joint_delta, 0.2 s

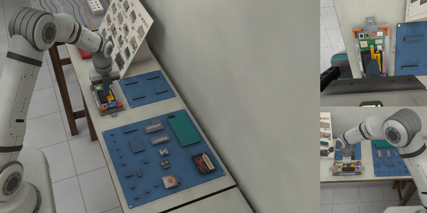R joints -47 38 98 0 44 -45, 445 405 36, 0 0 -100, 100 3 0, 0. Torso joints 440. Camera 291 -598 965, 26 66 -71, 94 -35 2

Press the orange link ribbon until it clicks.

R500507499500494500500
